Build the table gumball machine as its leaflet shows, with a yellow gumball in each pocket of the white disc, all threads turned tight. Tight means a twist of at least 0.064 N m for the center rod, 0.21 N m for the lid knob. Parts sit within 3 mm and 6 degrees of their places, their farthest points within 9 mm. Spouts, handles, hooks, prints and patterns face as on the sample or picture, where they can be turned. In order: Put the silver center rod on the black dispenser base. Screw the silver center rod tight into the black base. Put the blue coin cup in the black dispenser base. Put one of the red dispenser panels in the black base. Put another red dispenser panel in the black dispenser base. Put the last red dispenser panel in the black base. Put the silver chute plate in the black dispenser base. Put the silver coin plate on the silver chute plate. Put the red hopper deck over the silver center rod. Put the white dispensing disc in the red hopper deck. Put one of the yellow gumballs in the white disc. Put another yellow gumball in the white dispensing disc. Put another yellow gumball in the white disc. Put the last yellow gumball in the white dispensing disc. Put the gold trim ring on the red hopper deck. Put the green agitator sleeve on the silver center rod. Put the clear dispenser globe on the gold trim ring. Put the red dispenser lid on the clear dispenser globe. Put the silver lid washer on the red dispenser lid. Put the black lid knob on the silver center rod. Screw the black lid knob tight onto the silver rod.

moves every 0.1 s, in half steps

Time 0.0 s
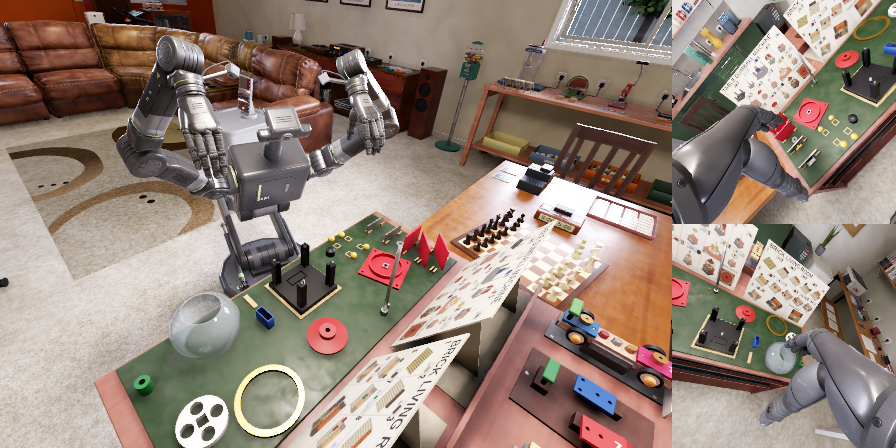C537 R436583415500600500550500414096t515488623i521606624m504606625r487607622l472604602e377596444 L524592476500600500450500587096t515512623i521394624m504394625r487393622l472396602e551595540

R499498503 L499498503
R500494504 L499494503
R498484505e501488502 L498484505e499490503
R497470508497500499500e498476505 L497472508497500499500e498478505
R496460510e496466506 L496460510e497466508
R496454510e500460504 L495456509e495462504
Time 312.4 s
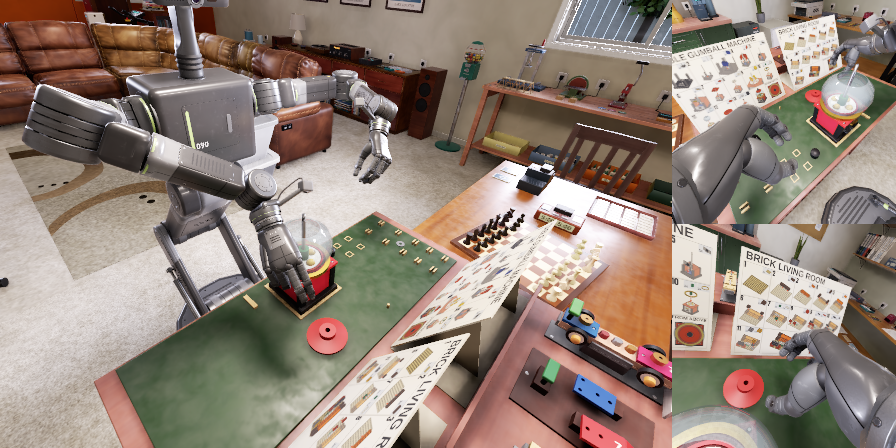C537 R491626363534594492529481406062t515508624i523585625m507585625r490540566l479539560e403550366 L526610459451584475455500589027t515474625i523432625m506432625r490460566l479461559e512571566

R561592481522484521500e551578502
R555586487519486520500e547582508
R544580490518488516500e545572514
R533564495514492512500
R522550500509494507500
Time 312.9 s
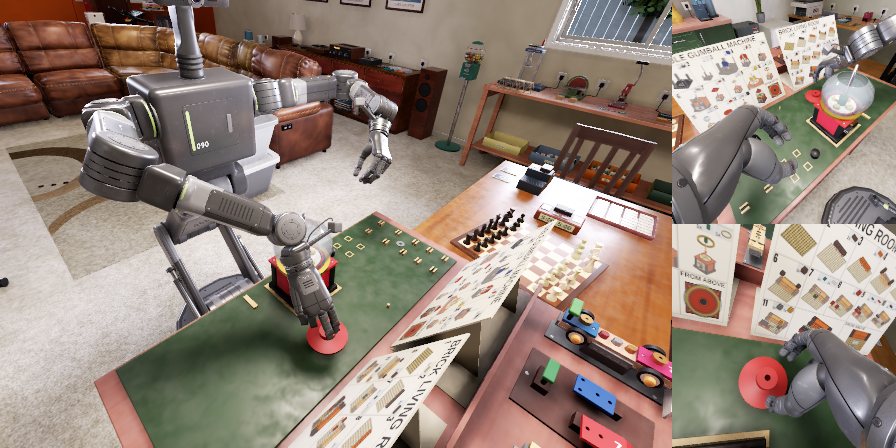C537 R504649359516598513542505409062t515508624i523585625m507585625r490540566l479539560e414567369 L526610459451584475455500589027t515474625i523432625m506432625r490460566l479461559e512571566

R511530500
R504516500
R500508500
R498502501
hold
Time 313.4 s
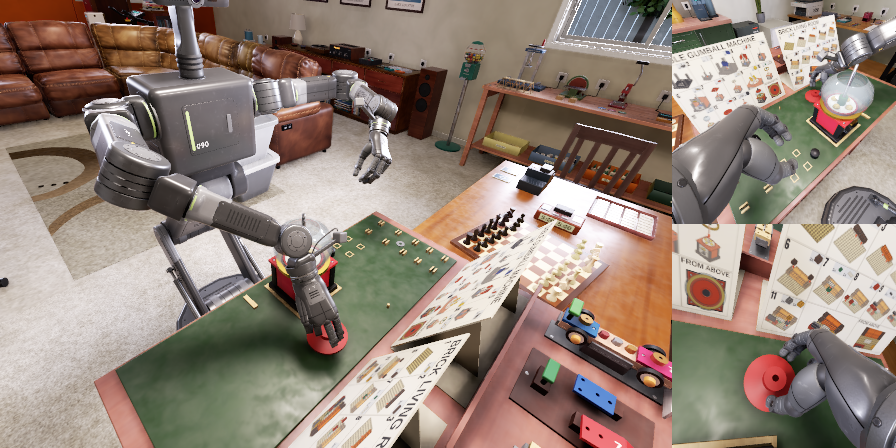C537 R506654359515598514543507410062t515508624i523585625m507585625r490540566l479539560e416571370 L525610459451584475455500589027t515474625i523432625m506432625r490460566l479461559e512571566

hold
hold
R498500501500496500500t500504500i500497500m499497500
R497502499500492500500t500507500i500495500m499495500
R497508499500488500500i500495500m500495500
R497512499500484500500t500503500i500499500m500499500
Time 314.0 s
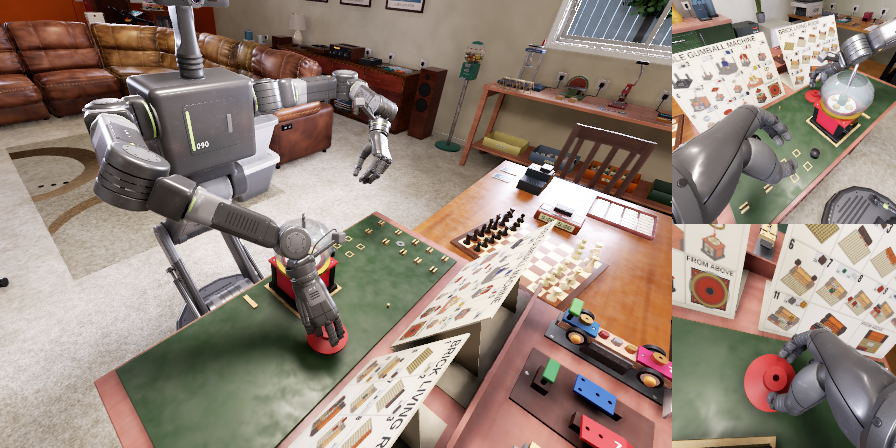C537 R506655359514598515547507412052t515513624i523581625m506581625r490540566l479539560e416571370 L526610459451584475455500589027t515474625i523432625m506432625r490460566l479461559e512571566

R496516502500484500500t501509500i500496500m500496500r500500499l500500499
R497516499500486500500t500502500i500499500m500499500r500501500l501500500
R497514499t500508499i500495499m500495499r500500499l500500499
R497510499t500496500i500501500m500501500r500500501l500500501
R498506501i500501500
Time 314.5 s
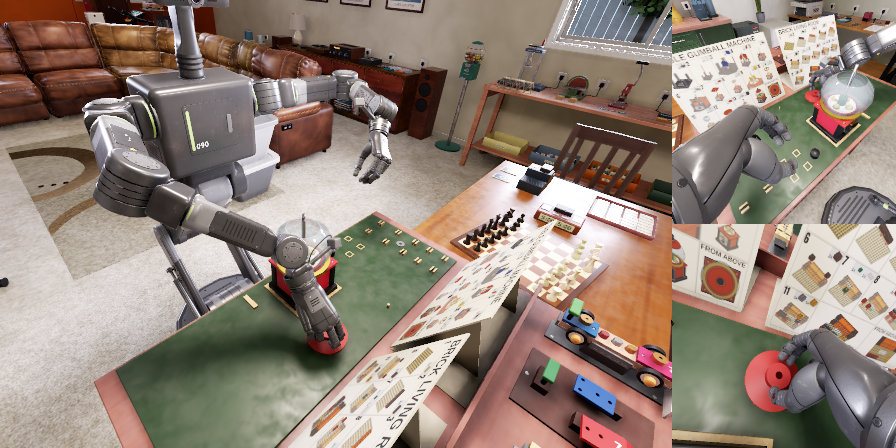C537 R506659359512598516555507417042t515520624i523577625m506577625r490540565l479539559e415574369 L526610459451584475455500589027t515474625i523432625m506432625r490460566l479461559e512571566

Rt500495501m500502501
hold
hold
Rt500506500i500495500m500495500
hold
Rt500506500m500495500
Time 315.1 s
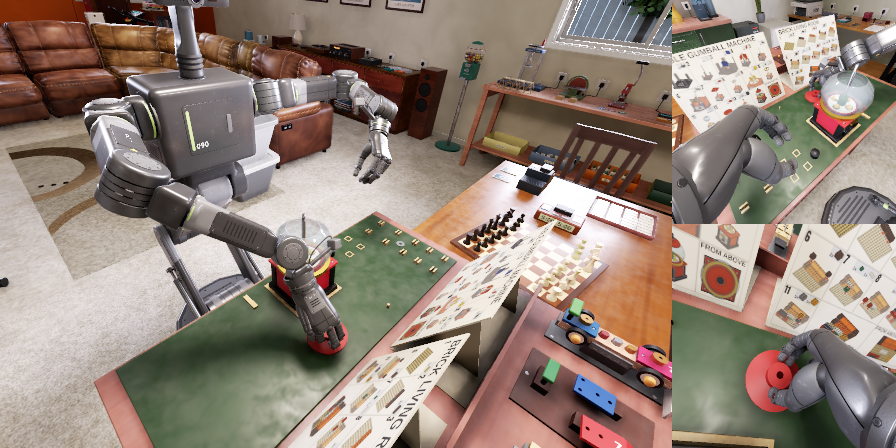C537 R506660359512598516555507417040t515520625i523574625m506575625r490540566l479539560e415574369 L526610459451584475455500589027t515474625i523432625m506432625r490460566l479461559e512571566

Rt500504500i500496500m500495500
Rt500499500i500496500m500495500
Ri500496500m500495500
Ri500496500m500495500
Ri500496500m500494500
Ri500496500m500494500
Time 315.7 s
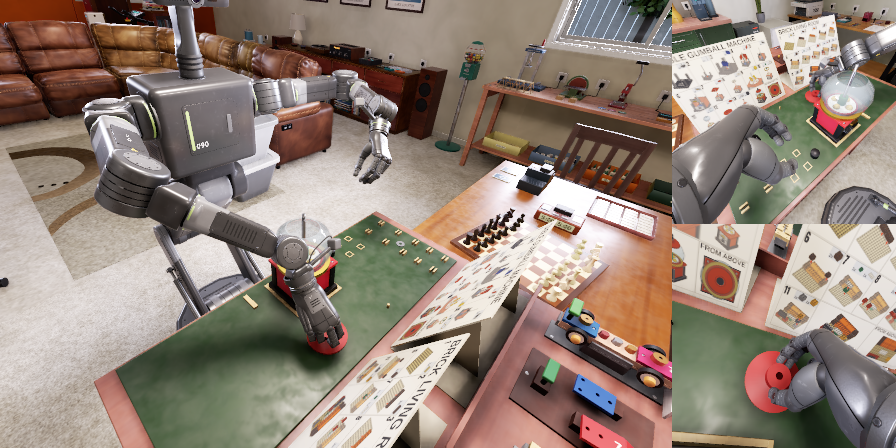C537 R506659359512598516555507417035t515518625i524568625m506569626r490540566l479539560e415574369 L526610459451584475455500589027t515474625i523432625m506432625r490460566l479461559e512571566

Ri500495500m500500499
Rt500503500i500499500m500498499
Rt500511498i500498499m500496498r500500499l500500498
Rt501517497i499495498m500492498r500500497
Rt501520496i499492498m500491497l501500497
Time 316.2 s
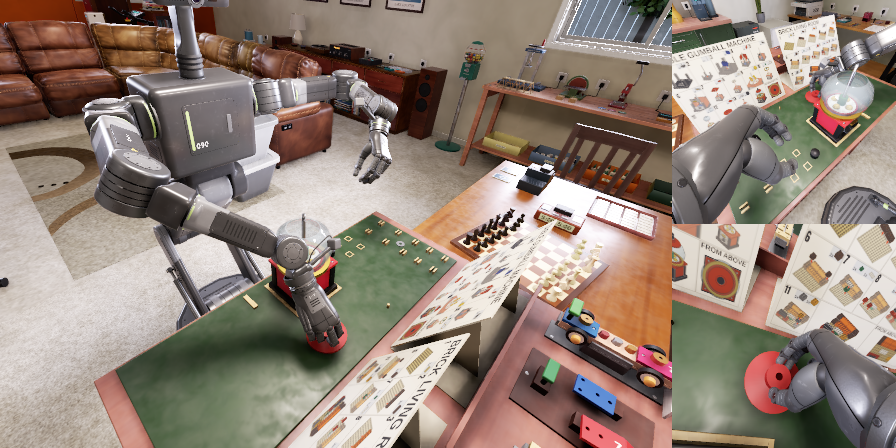C537 R506660359512598516555507417032t515519624i524566625m507567625r490540565l478539559e415574369 L526610459451584475455500589027t515474625i523432625m506432625r490460566l479461559e512571566

Rr500500497
Rm499491497r500500497l501501497
Rt501513497i499495498m499494498r500500497
Rr500500497l500500498
Rt501513498r500500497l500500498
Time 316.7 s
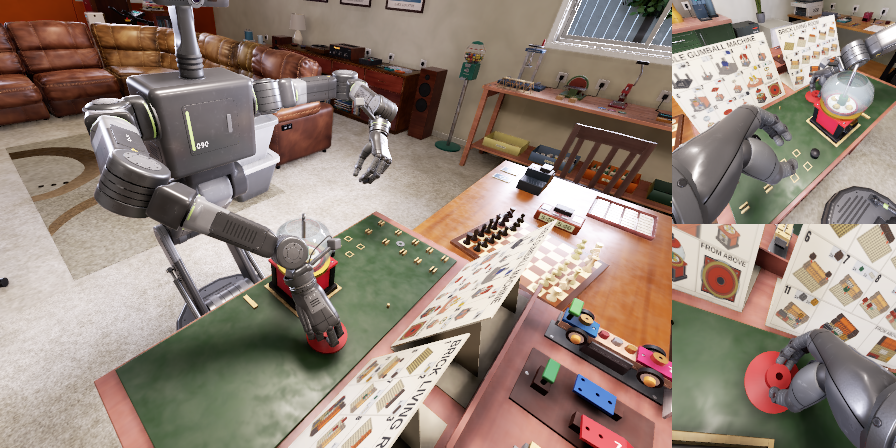C537 R506660359512598516555507417032t515520624i524566625m506566625r490540561l479540555e415574369 L526610459451584475455500589027t515474625i523432625m506432625r490460566l479461559e512571566

Ri499494499l500500498
R498494501
R498488501r500501498l500501498
R498480501
R496470500
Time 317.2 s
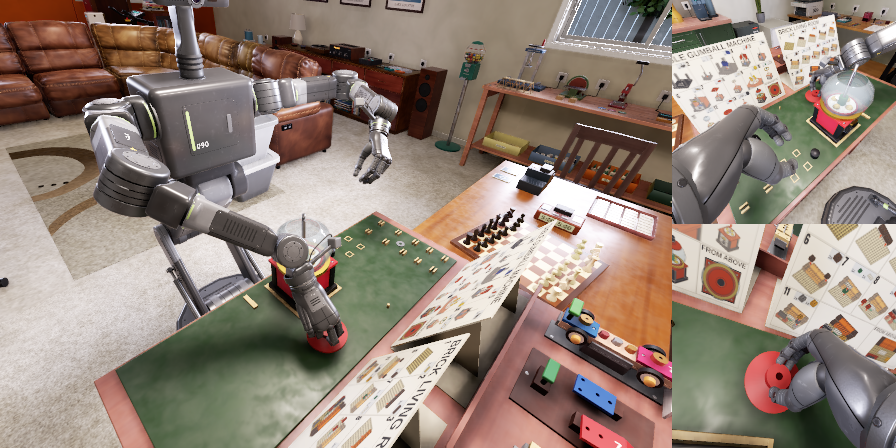C537 R506658359512598516555507417032t515520625i523567625m506566625r491541557l479541552e415573369 L526610459451584475455500589027t515474625i523432625m506432625r490460566l479461559e512571566

R496456500r499501499l500501499
R496442502t501514497m500493498
R495426504t501516497i499493498r499502499
R494414507t501518496i499492498m500492497
R492400508i499491498m500491497
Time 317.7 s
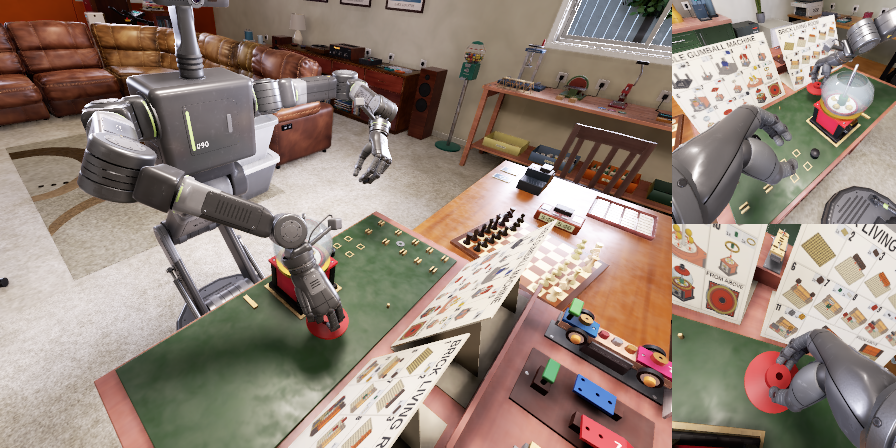C537 R505644360512598516555507417031t515520624i523567625m506567625r490543556l478542551e412565368 L526610459451584475455500589027t515474625i523432625m506432625r490460566l479461559e512571566

R489392511
R486388519500502500500t502518496
R483390527e479432507
R480394539
R476398547
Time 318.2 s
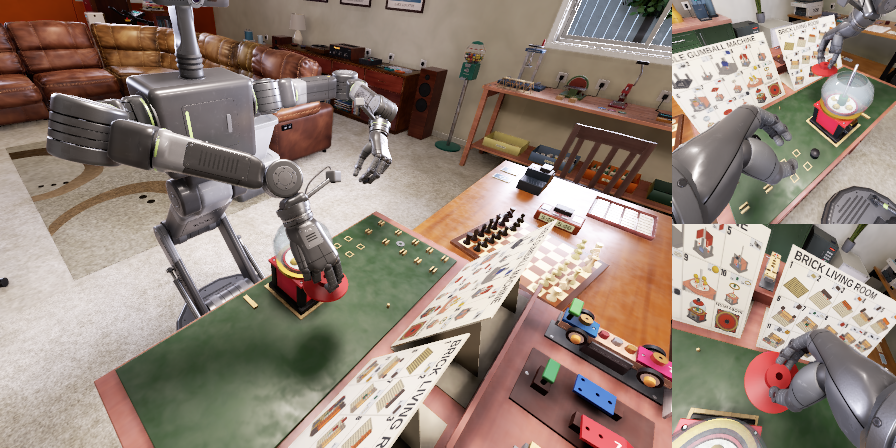C537 R502618365513598516554506416031t515520624i524566625m506566625r490543556l478542551e406549368 L526610459451584475455500589027t515474625i523432625m506432625r490460566l479461559e512571566

R472406557
R467412566500502500500
R465416571
R465420576
R465432576503502501500
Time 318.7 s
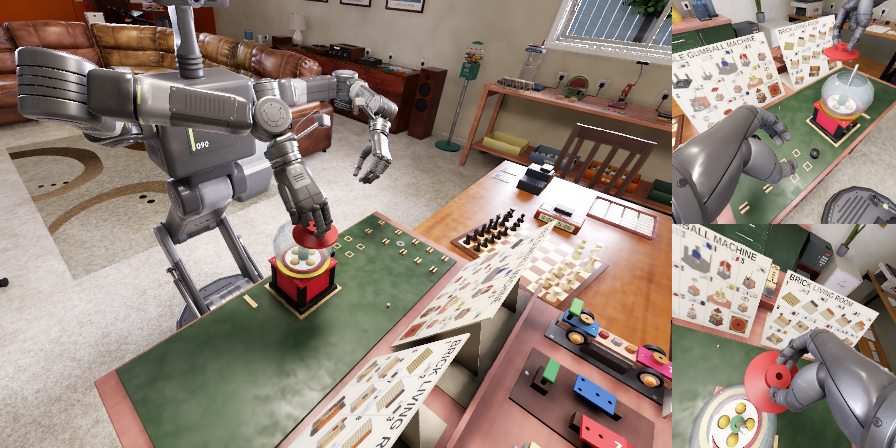C537 R495597381513598515553506416031t515520624i524566625m506566625r490543556l478542551e400536371 L526610459451584475455500589027t515474625i523432625m506432625r490460566l479461559e512571566

R466450573e490456524
R471472564
R476488551500500500500
R483504537
R488514523
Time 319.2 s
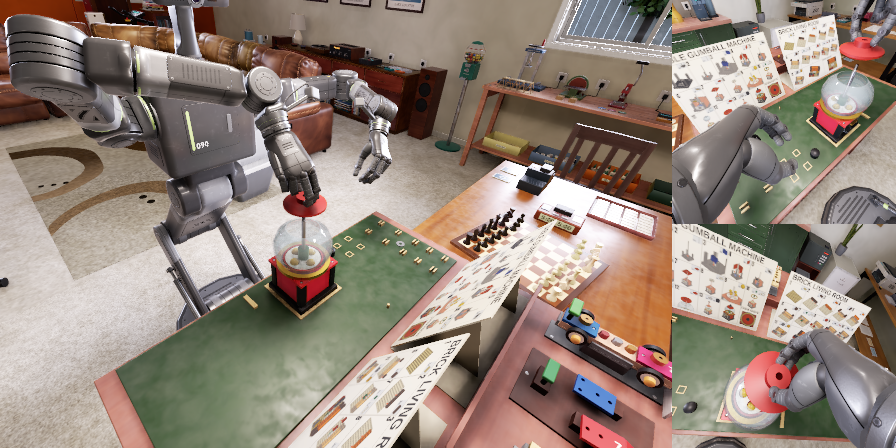C537 R489590395513598516552507415031t515520624i524566625m506566625r490543556l478542551e398528375 L525610459451584475455500589027t515474625i523432625m506432625r490460566l479461559e512571566

R492516512
R495514504
hold
hold
hold
R497498499
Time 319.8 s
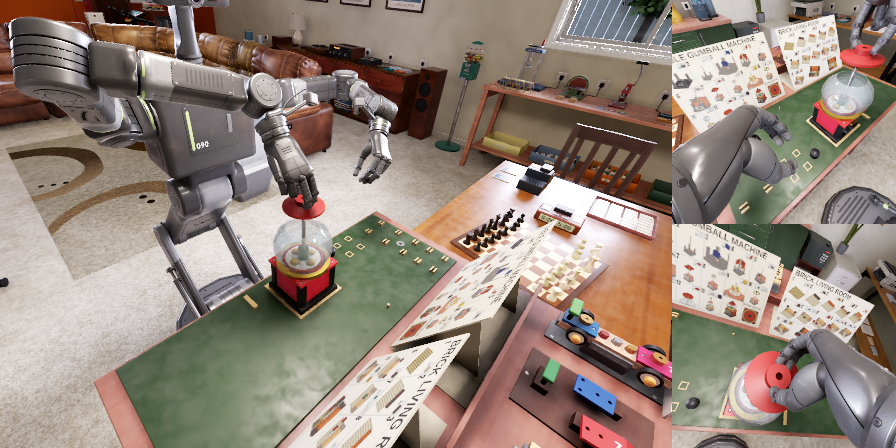C537 R488594397513598516552507415031t515520624i524566625m506566625r490543556l478542551e399529375 L525610459451584475455500589027t515474625i523432625m506432625r490460566l479461559e512571566

R497500497497500499500
R497502497496500500500
R497504499
R497508499
R497510499
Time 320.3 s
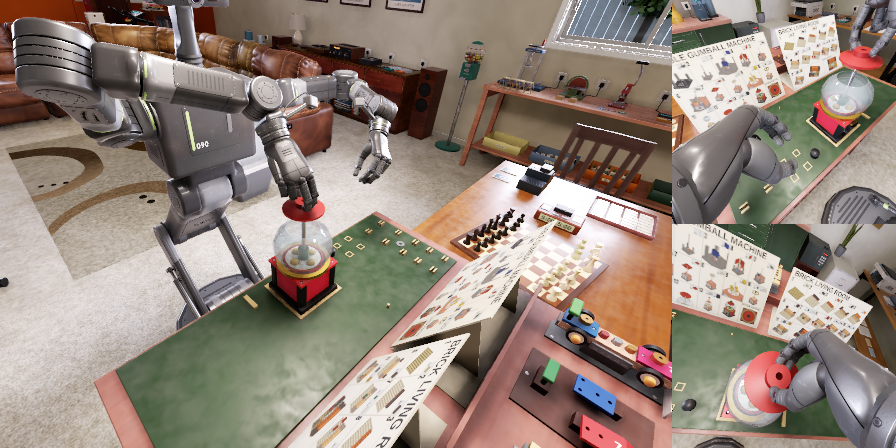C537 R488595397513598514552505415031t515520624i524566625m506566625r490543556l478542551e400529375 L526610459451584475455500589027t515474625i523432625m506432625r490460566l479461559e512571566

R497510499
R497510499
R496510502
R496510502
R496510502
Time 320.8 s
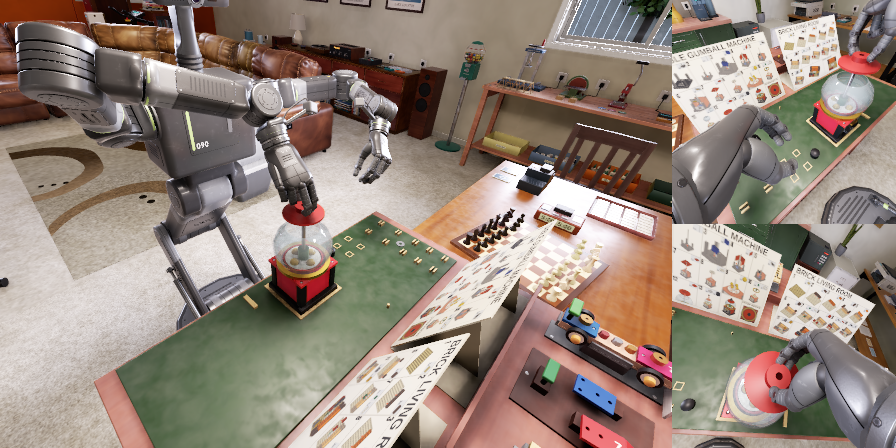C537 R488598397513598514552505415031t515520624i524566625m506566625r490543556l478542551e400530375 L525610459451584475455500589027t515474625i523432625m506432625r490460566l479461559e512571566

R497510499
R497510499
R497510499
R497510499
R497510499
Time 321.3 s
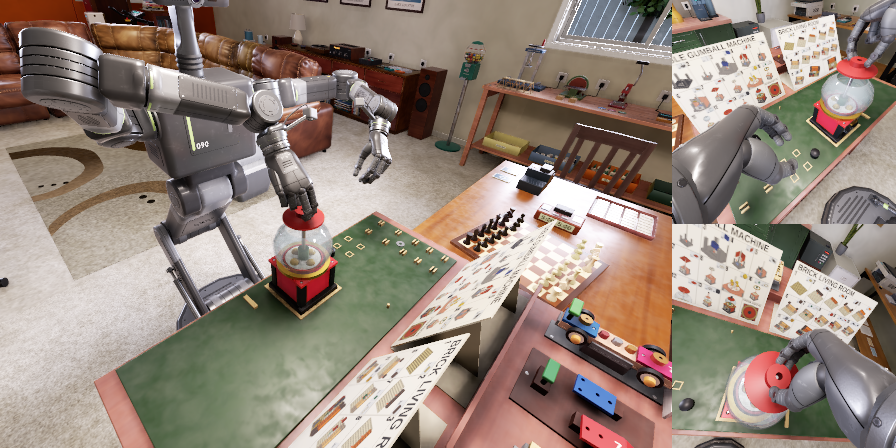C537 R488601397513598514552505415031t515520624i524566625m506566625r490543556l478542551e401532374 L526610459451584475455500589027t515474625i523432625m506432625r490460566l479461559e512571566

R497508499
R497508499
R497510499
R496510502
R496510502
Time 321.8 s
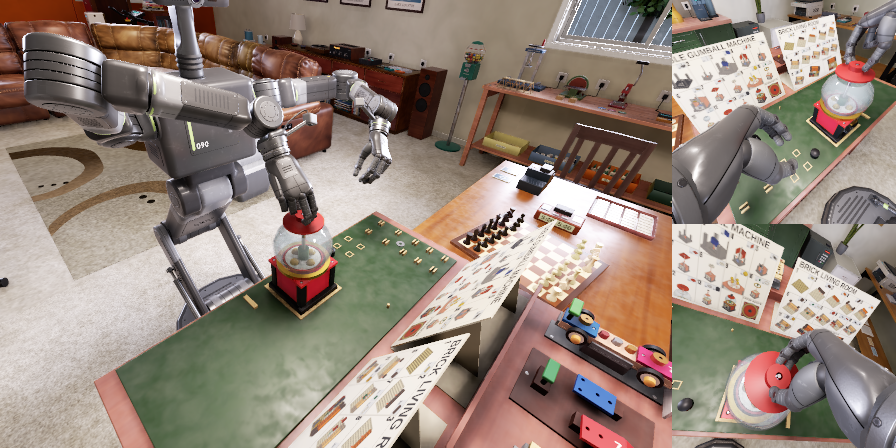C537 R488604397513598514552505415031t515520624i524566625m506566625r490543556l478542551e402533374 L526610459451584475455500589027t515474625i523432625m506432625r490460566l479461559e512571566

R497510499
R497510499
R497510499
R498510501
R497510499
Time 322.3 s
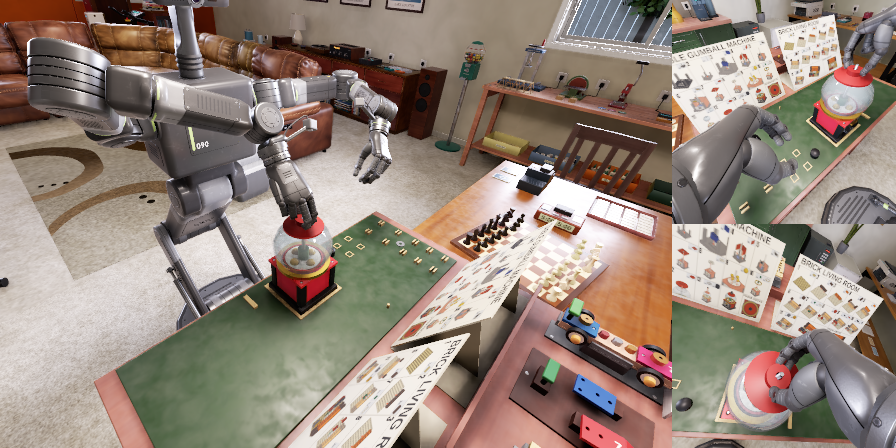C537 R488607397513598514552505415031t515520624i524566625m506566625r490543556l478542551e403534373 L525610459451584475455500589027t515474625i523432625m506432625r490460566l479461559e512571566

R496508500
R496504500
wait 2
Lt500501500i500498501m500501500
Lt499509501i499489502m499507496
Lt500522502i497476502m499521478
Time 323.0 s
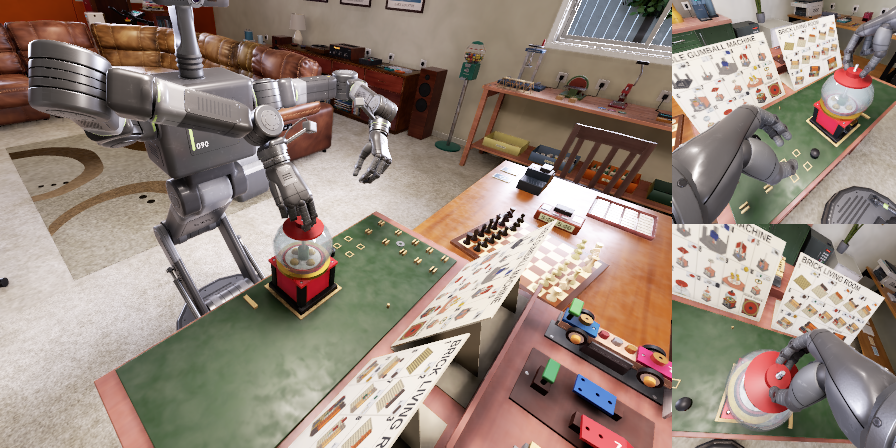C537 R488608397513598514552505415031t515520624i524566625m506566625r490543556l478542551e403535373 L525610459451584475455500589030t515477625i523428626m506435624r490460566l479461559e512571566

Lt500531500i494470499m500522462
Lt500528497i493475496m501512461
Lm501503474
hold
Lm500501495
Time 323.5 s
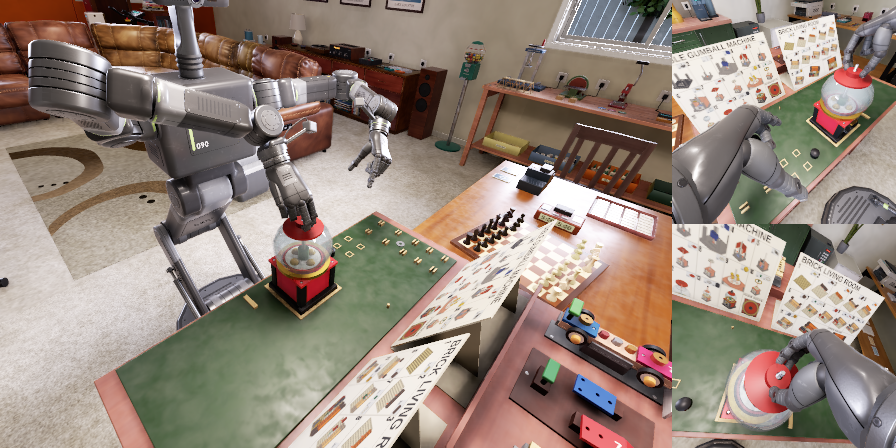C537 R488608397513598514552505415031t515520624i524566625m506566625r490543556l478542551e403535373 L525610459451584475455500589071t514511623i515395624m506456576r490460566l479461559e512571566

Lt501501500
Rt501509499i499495499m500495499 L500502500502500499500t501495501i500505501
Rt500499500i500499500m500499500 L506510498503498497500t500489501i499511501
Ri500501500m500501500 L516522496506496493500t500486501i500512501
Rt500499500i500502500m500502500 L527536493508494488500t500489501i500512495
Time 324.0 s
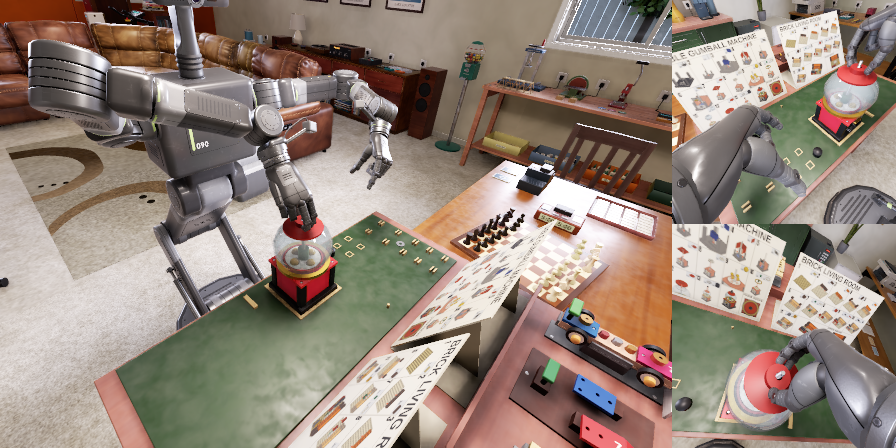C537 R488608397513598514552505415033t515518625i524567626m506567626r490543556l478542551e403535373 L526611459452585476455500589060t515505624i515404625m506457574r490460566l479461559e513571565

Rt500499500i500503500m500503500 L539552490511490485500i500513487
Rt500498500i500503500m500503500 L550568485512486482500i501513483
R497496499t500493500i500510500m500510500r500499504l500499503 L558580484515484479500t500500497i501510488e524496464
R497492499t500495500 L565586484518484475500t500496493i501503495e527492456
R497486499t500499500r500498507l501498505 L567588483517484473500t500491486i500503499e528494447
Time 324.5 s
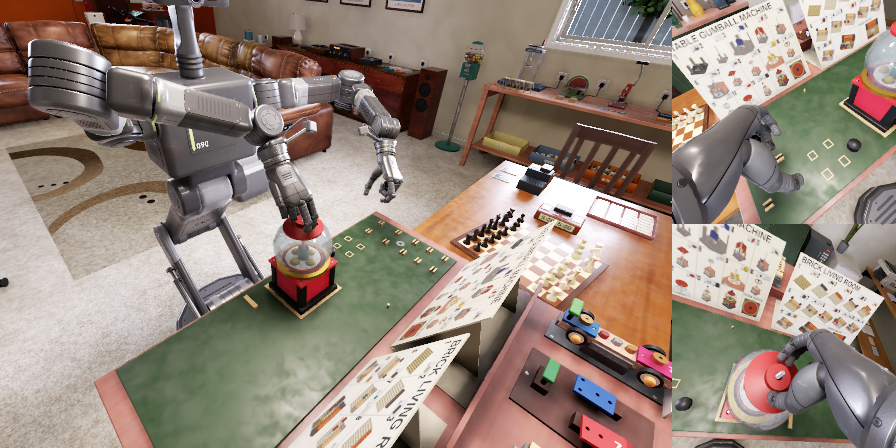C537 R488608397513598514552505415049t515513625i524577626m506577626r490542559l478541553e403535373 L541630456469593482445497583039t516494623i516424608m506457574r490460566l479461559e518570558

R497480499t500502500l500499503e496488506 L567590483517484473500t500489484i500503500
R492474497r500500503l500500503e488484503 L565590484517484473500t500490488
R484472492501498497500r500500502l500500502e474486496 L565588484517484473500t499501501i500502500
R469476483502496495500r500500502 L559586486516484476500t500499502i501504499m500500498r500499498l500500498
R455482471505492491500l501500501 L550580485515486479500t501498498i500500499m501500500r500500501l500501500
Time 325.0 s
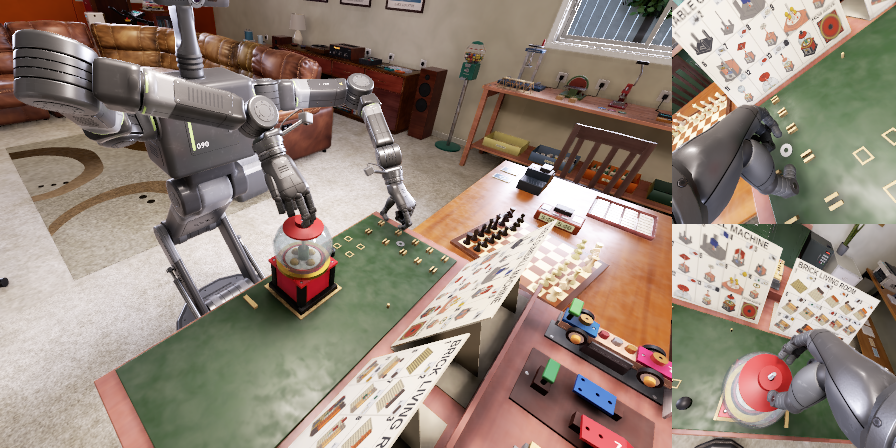C537 R486603395514598515553505416049t515515625i524579626m506579626r490540564l478540558e398532372 L558653453490599494434498575027t515485611i517428607m506457574r490460565l479461559e524571542

R437490459507490491500r500500502l501500501 L538566488510488483500t501498495i500499500m500500501r500500501l500500501
R423500450508488488500 L527552491507492486500t500499497m500500501
R409508443510486487500l500499501 L516538496t500498499
R404514438509486485500e353554465 L506524500502498495500i500502500m500500499r500500499l500500499
R402516437509486485500e348562479 L500510500i500500501m500499500r499500500l500501500
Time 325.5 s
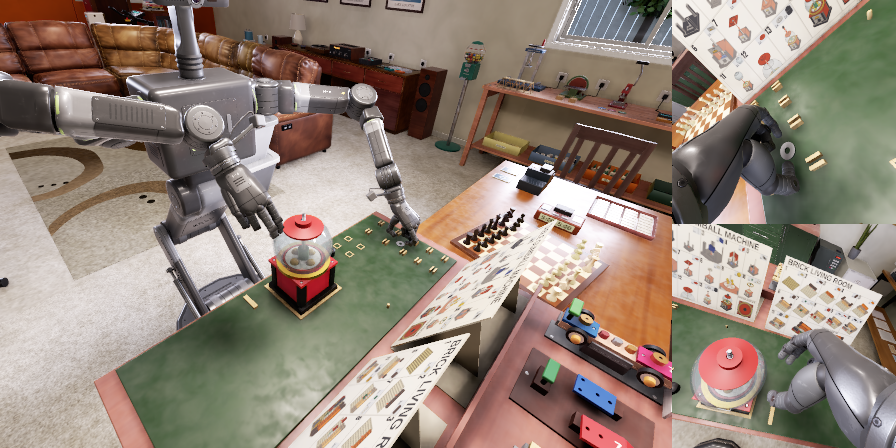C537 R468603383522595523562505422049t515515625i524579626m506579626r490540566l478539559e369541362 L565665451499600500430500571023t516480607i517428607m506457574r490460566l479461560e526577533

R402516437511484485500e346570495 L498502501i500501500m500500499l501500500
R401516435512484486500 Lt500499500i500499500m500500501
R400516434511484485500
R404516436509486485500
R409514439509486485500
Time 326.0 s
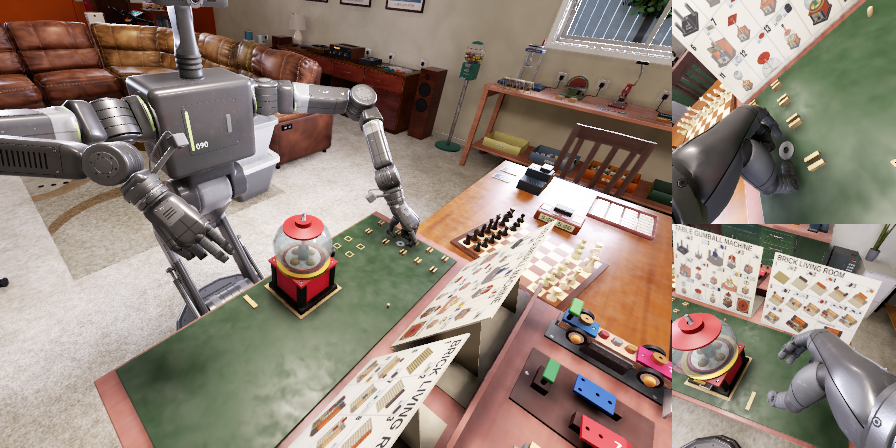C537 R447607369529589534571503430049t515515625i524579626m506579626r490540566l478539559e333560364 L565666451500600500429500571022t516479606i517427608m506456575r490460566l479461560e526578533

R419512447508486488500
R434510456507488491500
R450508469503492492500
R465506478502494495500
R479502487
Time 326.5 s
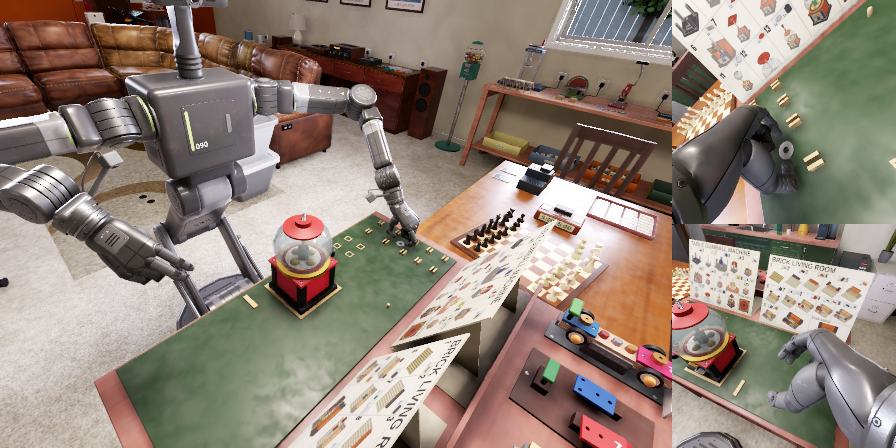C537 R430610358534584542578500437049t515515625i524579626m506579626r490540566l478539559e318572373 L565666451500600500429500571022t516479606i517427608m506456575r490460566l479461560e526578533

hold
hold
hold
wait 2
L503500501
R501500502
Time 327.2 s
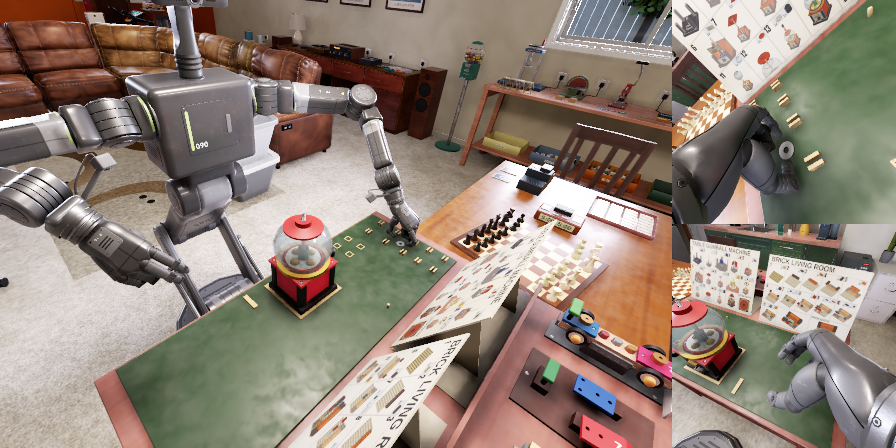C537 R429610357534584542578500438049t515515625i524579626m506579626r490540566l478539559e318573373 L565666451500600500429500571022t516479606i517427608m506456575r490460566l479461560e527578533

hold
hold
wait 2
L501502502
L503508501
L503510501
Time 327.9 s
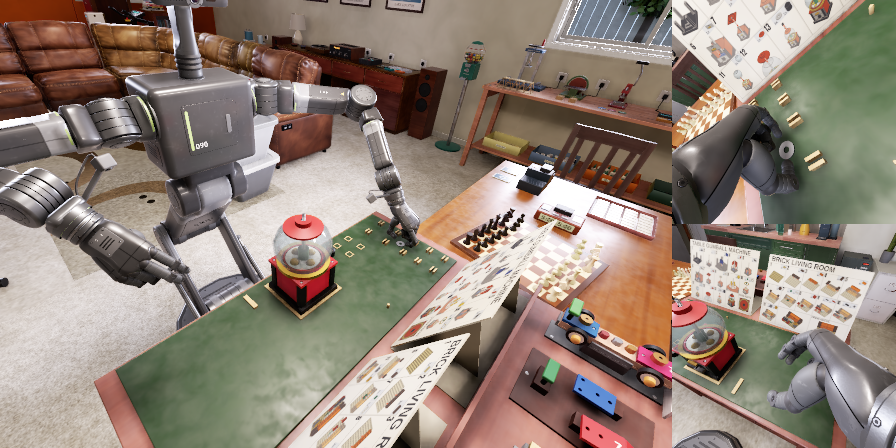C537 R429610357534584542578500438049t515515625i524579626m506579626r490540566l478539559e318573373 L565667451500600500429500571022t516479606i517427608m506456575r490460566l479461560e527578533

L500510500
L501510502
L501512502
L500508500
L498504501
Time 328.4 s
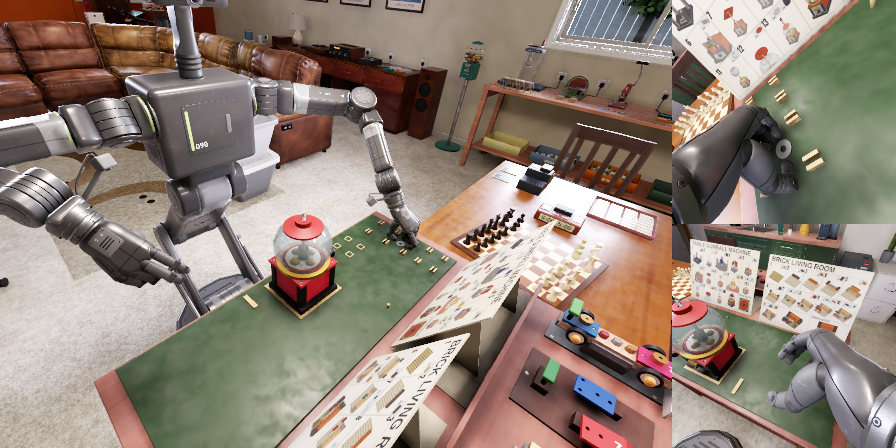C537 R429610357534584542578500438049t515515625i524579626m506579626r490540566l478539559e318573373 L566669451500600500429500571022t516479606i517428607m506456575r490460566l479461560e527580532

L498498501
Li500499501
hold
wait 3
Lt501495500i500505500
hold
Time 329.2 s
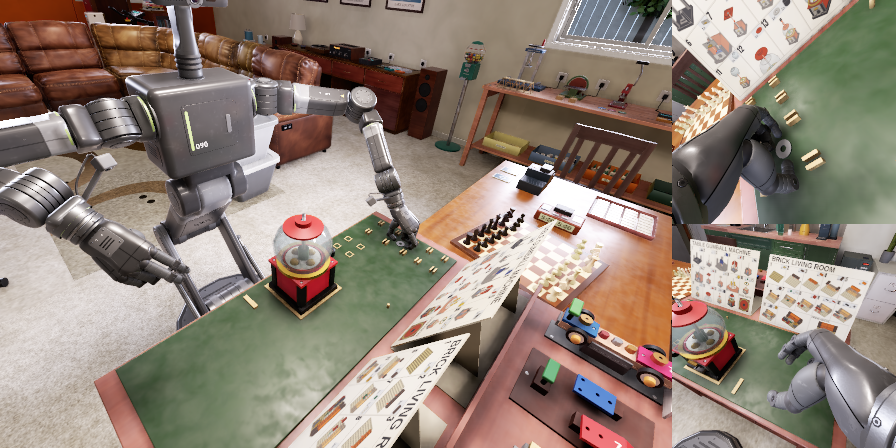C537 R429610357534584542578500438049t515515625i524579626m506579626r490540566l478539559e318573373 L565669451500600500429500571021t516478606i517428608m506456575r490460566l479461560e527580532

Li501505500
Li500505500
Lt500499500i500505500
Lt500498500i500505500
Lt500497500i500505500
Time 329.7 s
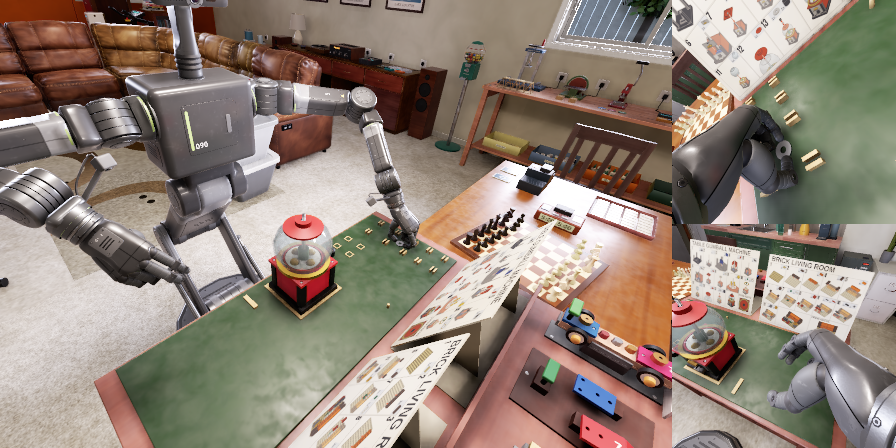C537 R429610357534584542578500438049t515515625i524579626m506579626r490540566l478539559e318573373 L565669451500600500429500571012t517473607i518436608m506456575r490460566l479461560e527580532

Lt500499500i500501500
Lt500499499i500502499m500500499r500500499l500500499
Lt501497498i501503498m500500497r500500497l500500497
L501502502
Lt501496498i501505498m500500497r500500497l501500497
